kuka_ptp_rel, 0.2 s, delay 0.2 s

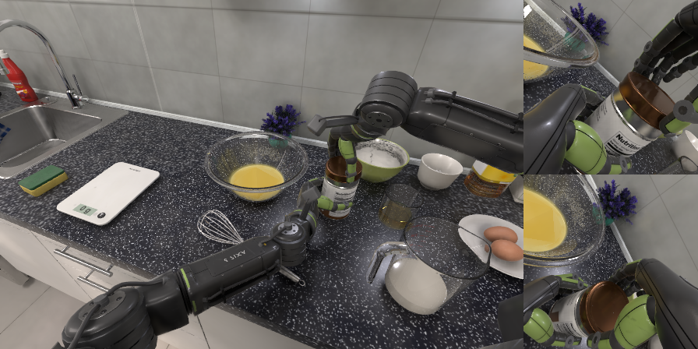R joints 100 78 -86 119 65 -86 51, 445 -395 143, -6 -14 -99, 97 -26 -2, 77, tips 17 3 125, 21 94 125, 4 95 126, -13 89 122, -27 91 108. L joints 61 -21 -91 61 -16 -30 163, 442 -399 61, -3 -97 -23, -100 3 0, 70, tips 15 -7 124, 20 -93 127, 4 -92 125, -13 -91 121, -27 -91 108. Torso joints 408. Camera 101 -39 489, 71 -32 -63, -41 -91 0

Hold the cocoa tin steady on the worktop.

R: PTP_REL {A1 -0.84, A2 1.58, A3 0.27, A4 -0.46, A5 2.17, A6 3.44, A7 -0.01}
R: GRIP(61.7)
L: PTP_REL {A1 0.00, A2 0.06, A3 0.02, A4 0.04, A5 0.00, A6 0.03, A7 0.01}
L: GRIP(55.9)
